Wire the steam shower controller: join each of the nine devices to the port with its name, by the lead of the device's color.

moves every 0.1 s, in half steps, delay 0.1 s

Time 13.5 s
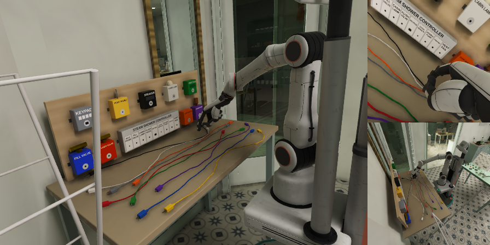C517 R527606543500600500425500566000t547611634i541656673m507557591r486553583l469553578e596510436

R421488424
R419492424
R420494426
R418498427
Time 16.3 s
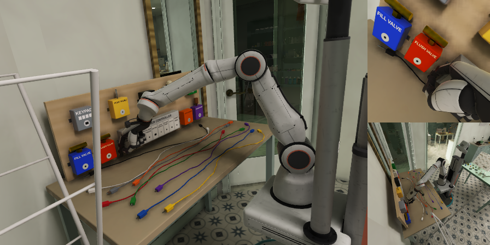C517 R432614498500600499425501566000t547611634i541656673m507557591r486553583l469553578e556519453

R501522504
R508514498
R516504489
R525498481
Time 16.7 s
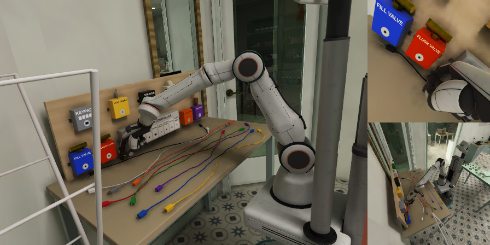C517 R433618498500600500425500566000t547611634i541656673m507557591r486553583l469553578e556519453

R535498472
R544498465
R547498462
R547498462
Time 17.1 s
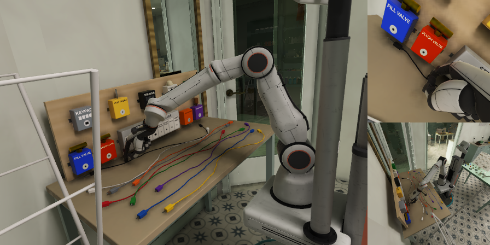C517 R441617491499600500425499566000t547611634i541656673m507557591r486553583l469553578e564515450

R547498462
R549498461
R549498461
R549498460
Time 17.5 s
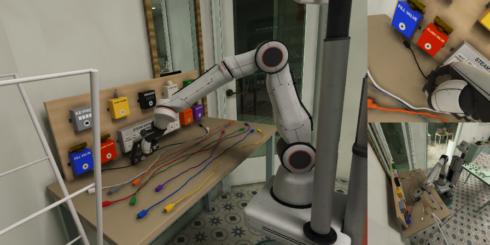C517 R451617482499600500425499566000t547611634i541656673m507557591r486553583l469553578e574512446

R547498462
R547500462
R546500464
R542500465
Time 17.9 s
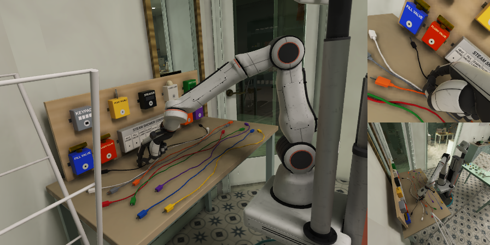C517 R461617474498600500425499566000t547611634i541656673m507557591r486553583l469553578e583510443

R533498473
R525498481
R514500491
R505500497
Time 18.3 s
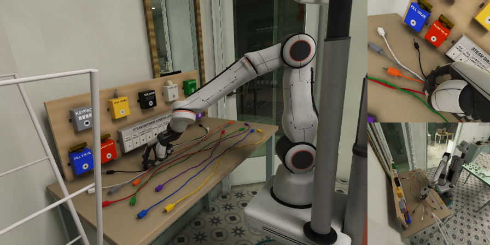C517 R466617469499600500425499566000t547611634i541656673m507557591r486553583l469553578e589510443

hold
Ri500499500
R500498502
R500488502
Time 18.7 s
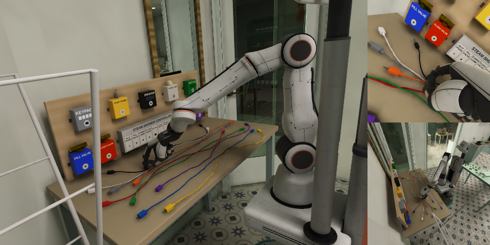C517 R466617469499600500425499566000t547611634i541656672m507557591r486553583l469553578e589510443

R498474502
R498458502
R497450505
R497454505
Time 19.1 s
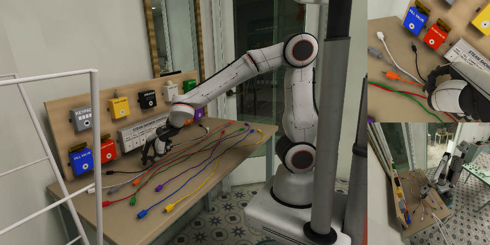C517 R466610469499600500425499566000t547611634i541656672m507557591r486553583l469553578e591510442

R497464505
R500480502
hold
R502498502
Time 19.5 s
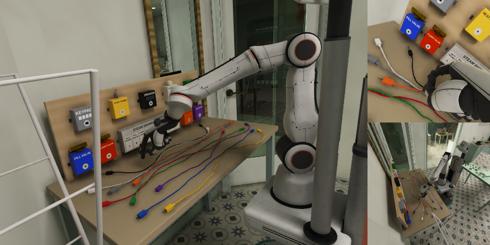C517 R465605470499600500425500566000t547611634i541656672m507557591r486553583l469553578e592510442

R500498502
hold
Rt499491511i497500501m500500501
Rt495460534i490497502m501501504r500501502l501501500
Rt488422543i488494503m501502509r500501505l501501502
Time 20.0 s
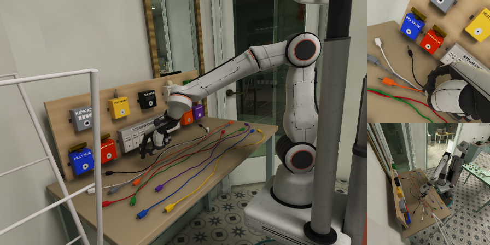C517 R465605470499600500425500566000t546605642i539656673m508557592r486553583l469553578e592510442

Rt482403529i489494503m501503510r500503509
Rt482428509i490496502m501502508l501502505
Rt487453496m500502506l501501504
Rt493476494r500501502l500501504
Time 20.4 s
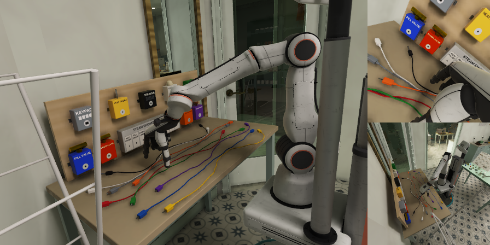C517 R465605470500600500425500566081t526502680i523649676m509560603r486556592l470555582e592510442

Rl500501502
Rt499496499
hold
Rl501500500
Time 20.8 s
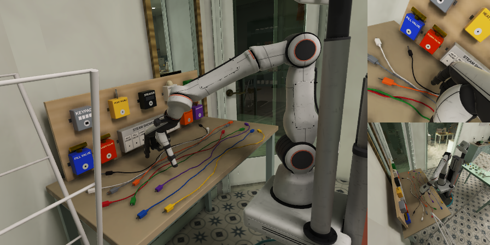C517 R465605470499600500425500566099t521485675i521649676m509561606r486557593l469556585e592510442

hold
hold
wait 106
R508480509500502500500t500502501i500491502
R514460520500508500500t500508501i500485502
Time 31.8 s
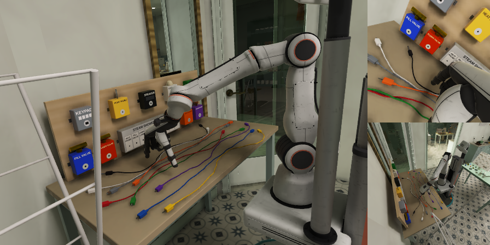C517 R465605470500600500425500566099t521485675i521648676m509561606r486557593l470556585e593510442

R526454540498520502500t500512501i500484501
R536462556496530503500t500513501i500488500
R539472563497534505500i500489500
R539480563497536505500i500488500
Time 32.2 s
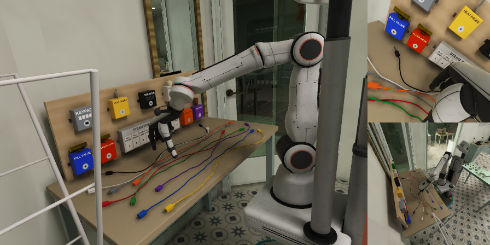C517 R471596479497600498436500577073t522500679i521628678m509561606r486557593l470555585e598510441

R541486563498538502500t500503498i500488500
R541488563498538502500t500509499i500488494
R541490563499538504500t500511500i500488486
R543492563499538504500t500512500i502488480
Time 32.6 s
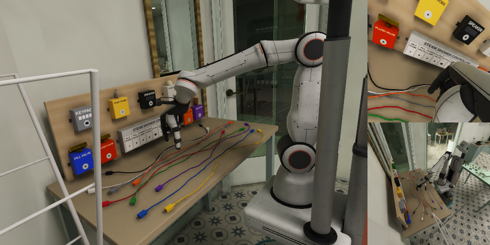C517 R479593492493600497460500592057t522507677i522610674m509561606r486557593l470555585e601510440

R543496563501538504500t500511499i502490486
R543496563501540504500t500510495i502490493
R541498561501538504500t500510490i500498499
R541498561501538504500t501511482i500496500
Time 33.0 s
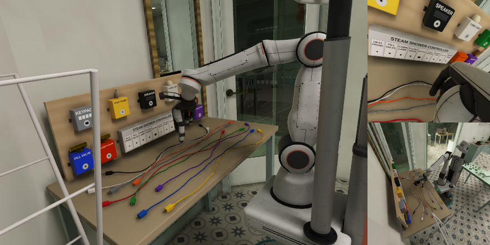C517 R488592506487599498488500599035t522522673i524596656m509561606r486557593l470555585e601510439

R543498561501538504500t501511483i500498500
R543498561501538504500t501510490
R542500559503538504500t500502501i501498499m500501500
R542502559503538504500t500503503i502491497m500501497r500501498l500500498
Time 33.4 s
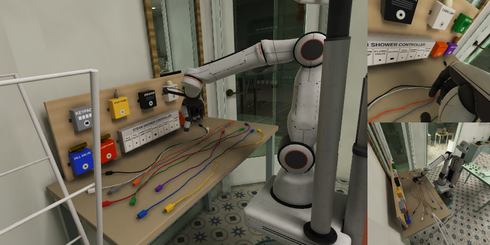C517 R497591519483599502515501599020t523536655i524594657m509561606r486557593l470555585e599510439

R544502558503538504500t501499498i500499500m500501500r500500501l501500500
R545502560503538504500m500500501r500500501l500500501
R542504559503538504500t501500497l500500501
R542504557505540503500t500504499i500499500
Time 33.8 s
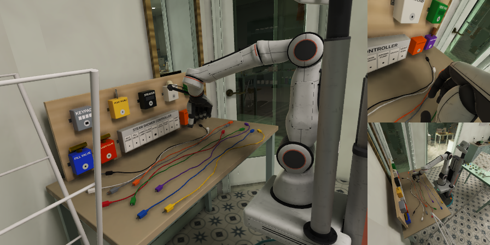C517 R506591531481598508542501591020t524535655i525592656m509562605r486557594l470555585e595510441

R542504557505538503500i500501500
R544504556505538503500t500503500
R544506556504538501500
R542506555504538501500
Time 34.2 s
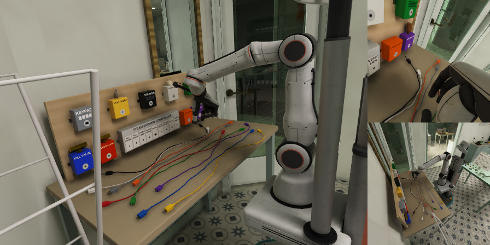C517 R516592544481597516566501575017t524539654i525593656m509562605r486557594l469555585e589510445

R542506555507538503500
R544506554507538503500
R543508552506538501500
R541508553504538501500
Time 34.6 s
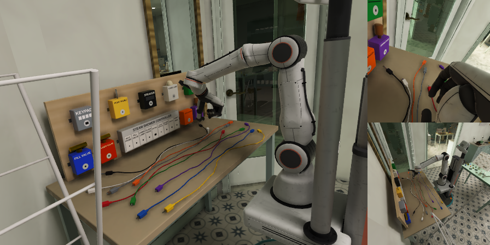C517 R525594556484596524584501554017t524540654i525594656m509562605r486557594l469555585e583511452

R541510553506538501500
R541510551506538501500
R539510549506538501500
R539510551506538501500
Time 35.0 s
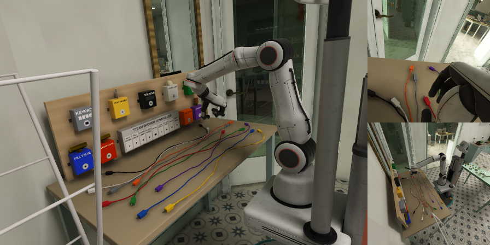C517 R534596568491595531596501528017t524540654i525594656m509562605r486557594l469555585e576513461

R540512549506536501500
R538514547506536499500
R536516548508536498500
R536520548508538498500
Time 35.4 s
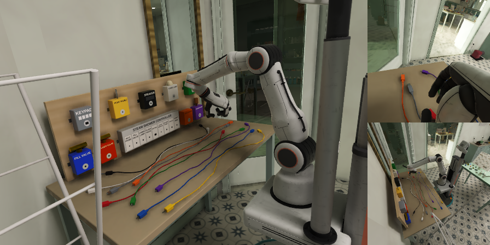C517 R543599579500593536600500500017t524540654i525594656m509562605r486557594l469555585e570518472

R536520546508538498500
R532524547506536499500
R532536547506536499500
R528546545506532499500
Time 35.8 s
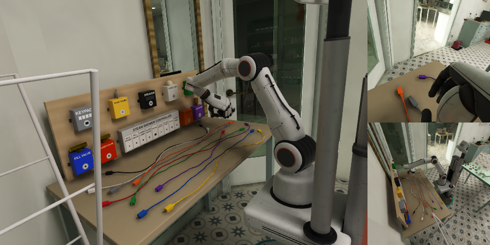C517 R551604589511592539596500472017t524540654i525594656m509562605r486557594l469555585e565527486

R519550533504520499500
R509546516502508500500
R503526504
R500508500
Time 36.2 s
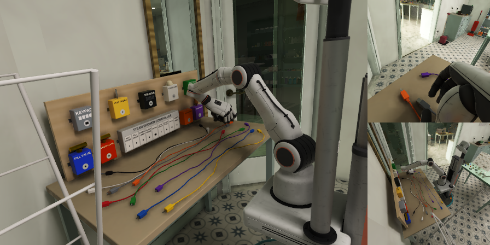C517 R555614595517591538591500459017t524540654i525594656m509562605r486557594l469555585e562533494

hold
hold
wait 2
R500496498
hold
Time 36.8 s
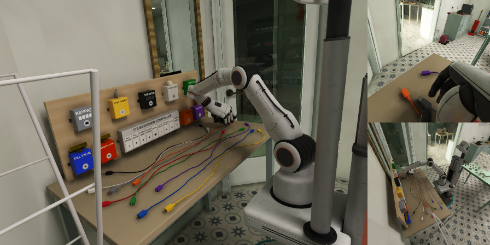C517 R555615595517591539591500459017t524540654i525594656m509562605r486557594l469555585e562533494

R502496498
hold
hold
R505508497t500502500i500497500
R509518494502500500500t500501500i500498500
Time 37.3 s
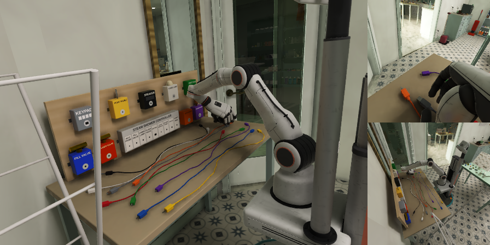C517 R555614595517591539591500460017t524540654i525593656m509562605r486557594l469555585e563533494

R509524494t501506498i501494497m500500497r500500497l501500497
R507522494t500499500i500499500m500499500r500500499l501500500
R505522497500502500500t500504499i500495499m500500498r500500498l501500499
R504518497t500499501i500501501m500500502r500500502l500500501
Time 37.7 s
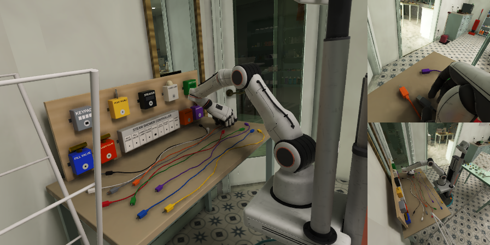C517 R556620595517590539591500459012t524542654i525590656m509561604r486557592l470555584e563533494

Rt500500501i500502501l500500501
hold
R502500500
hold
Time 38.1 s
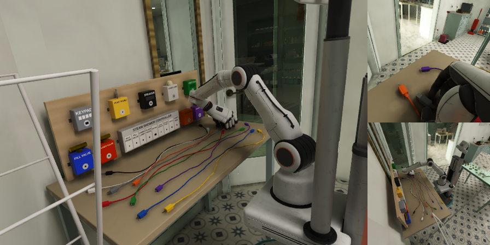C517 R557621595517590539591500459011t525543654i525591656m509561605r486557594l470555585e563533494

Rt500502500i500498500
Rt500505500i500495500
hold
Ri500496500
Ri500495500
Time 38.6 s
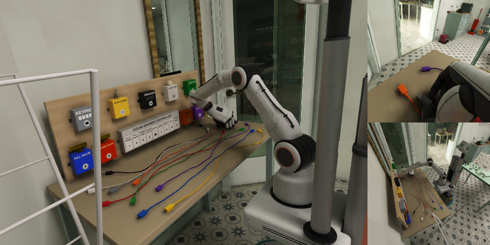C517 R557622595517590539591500459005t525548654i525586656m509561605r486557594l470555585e563533494

R502500498t499502500
Rt499498500i500499500
Rt500504498i501495498m500500498r500500498l500500498
Rt501510496i502490495m500500495r500500496l501500496
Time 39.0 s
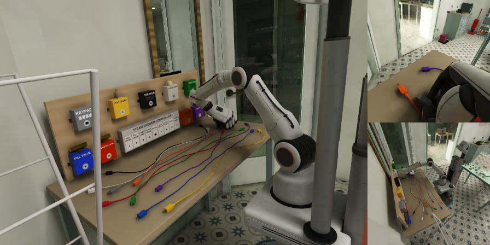C517 R557622595517590539591500459003t525548654i526584656m509561605r486557593l470555584e563533494

Rt501513495i502487494r500500496l501501496
Rt501511496i502490495m500500495r500500496l501501496
Rt501509497i501491496m500500495r500500496l501501496
Rt501505499i501495498m500500496r500501496
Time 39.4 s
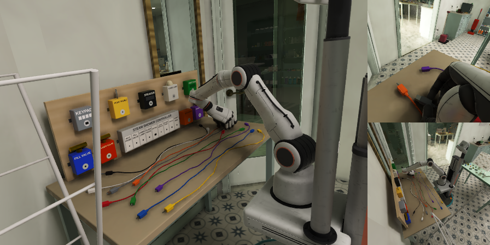C517 R557622595517590539591500459001t524550653i526582656m509561598r486557588l470557579e563533494

Rt501506499i501494498m500500496r500501496l500501497
Rt501507498i501493497m500500496r500501496l500501497
Rt501509497i501491496m500500496r499501496l500501497
Rt501510496i502489495m500501496r499501497l500501497
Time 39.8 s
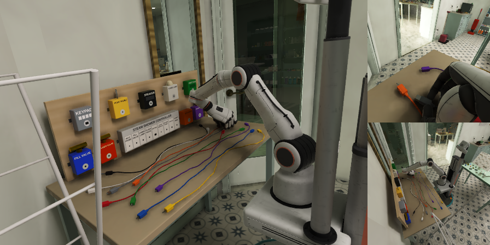C517 R557622594517590539591500459001t524550654i526582656m509562592r486558582l470558575e563533494

Rt501512495i502488494r499502498
R502496498t502513495i503487494m500502498r500502498l500501498
R502482498l500501499
R498464492500498500500t502511496i502489495m500501499r500502499
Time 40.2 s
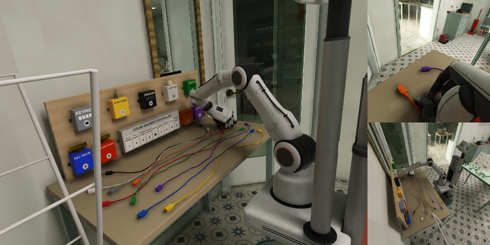C517 R557620594517590539591500459001t524550654i527582657m509564589r486560580l469559572e563533494

R487446476500492500500t502507497i500493496r499502499
R473440458500486500500t502505498i500494497
R458444443502476500500t502506498
R450460435500468500500t502508497i502492496
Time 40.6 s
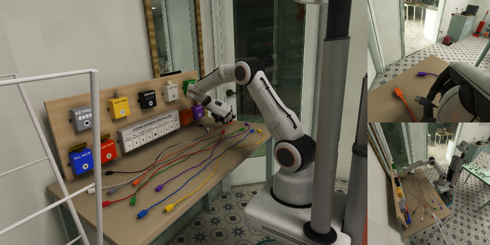C517 R551609587513590541595501469002t524550654i526582657m509564589r485561579l469560572e565525484

R443472432500464500500t502509496i502491495
R439476431500464500500t502511496i502489494
R437482431498466500500t502512496i502488494
R436486433498466500500t502513495i502487493
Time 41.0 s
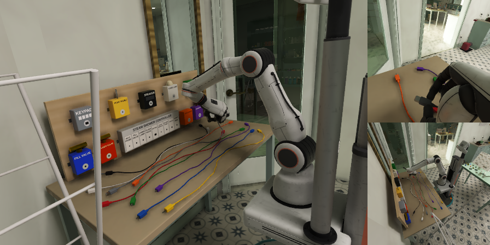C517 R537604572502590543600500496001t523550654i526582657m509564589r485561579l469560572e569517469

R434488436498464500500
R432490436498464500500
R430494437498464500500
R430496439498464500500
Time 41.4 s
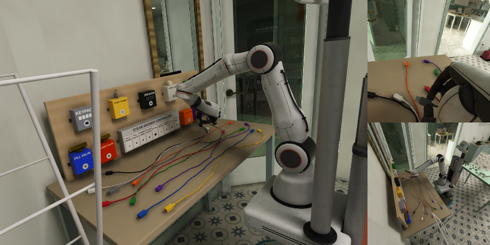C517 R521602559491590542597499522001t523550654i526582657m509564589r485561579l469560572e572514459

R429496443498462502500
R428498445498462502500
R424502448498464502500
R423504450498464502500
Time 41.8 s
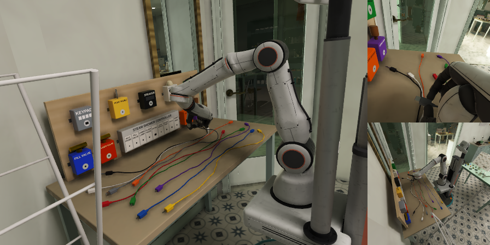C517 R504602547480590538588499548001t523550654i526582657m509564589r485561579l469560572e574513453

R421504455498462502500
R420506459498462502500
R416508466500464502500
R414512477500464502500
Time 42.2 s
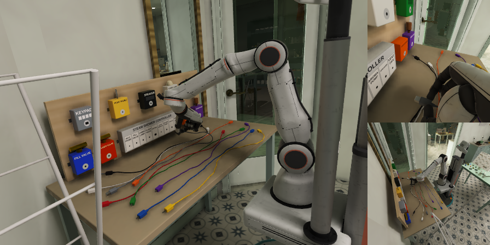C517 R486604538471591531571499570001t523550654i526582657m509564589r485561579l469560572e572513451

R410516490498468502500
R413518505498474502500
R432516518498486502500
R454512524
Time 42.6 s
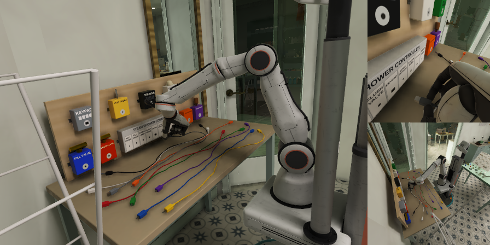C517 R467608537466591524557500582001t523550654i526582657m509564589r485561579l469560572e563516455

R479504518
hold
hold
R502498502t502509496i501490495
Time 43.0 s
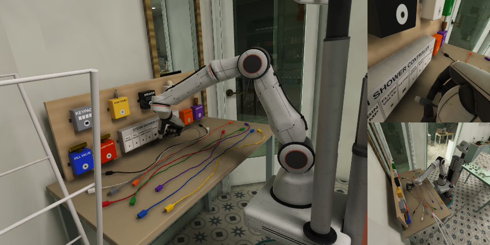C517 R464609539465591524557500582001t523550654i526582657m509564589r485561579l469560572e561517456

Rt502506498i501493497
hold
hold
hold
R493498507502506502500
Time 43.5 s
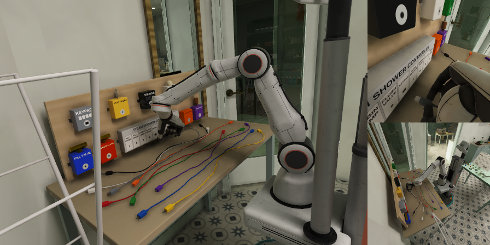C517 R464609540465591524557500582001t523550654i526582657m509564589r485561579l469560572e561517456

R483500518503510504500
R478500521503512504500
R480498520503514504500t502508497i502491495
R483498516502510502500t502510497i502490495
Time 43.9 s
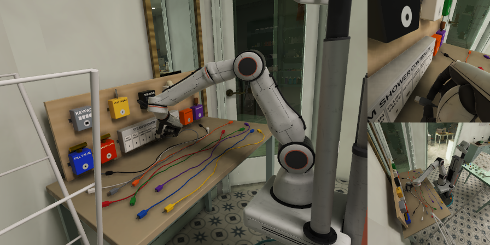C517 R461609543465589528563500577001t523550654i526582657m509564589r485561579l469560572e554520459

R488500513500506502500t502511496i502489494
R490498510500502502500t502510496i501490495
R490496510t502506498i501493497
hold
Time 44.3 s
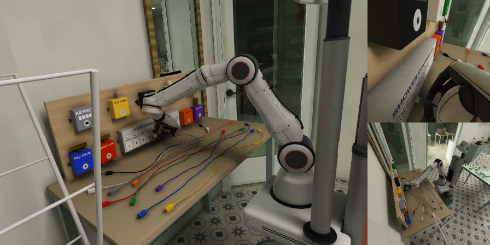C517 R457609546466589530566500575001t523550654i526582657m509564589r485561579l469560572e551523460

hold
Rt502507498i501492496
Rt503509497i501490495
R500498502t503512495i502488493m500500501
R497498505t504517492i503482490r500500501
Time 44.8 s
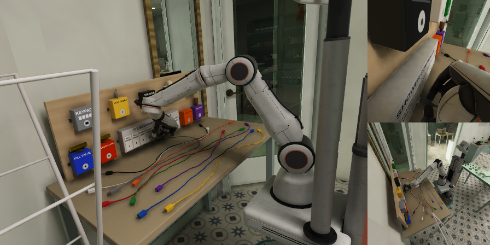C517 R457609546465589530566500575001t523550654i526582657m509564589r485561579l469560572e551523460

R493498506t504520490i504480488
R491498508r500500499
R487498509m500500499r500500499
R486498509t505519491
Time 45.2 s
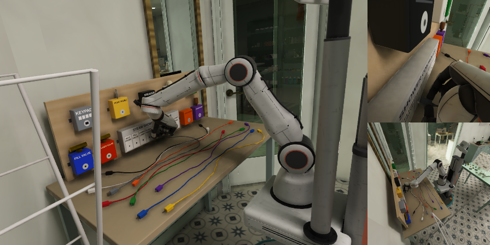C517 R456609548466589530567500575000t522552653i528582657m509564590r485561579l469560572e549524461

R484498509
R487500509
R487498509
hold
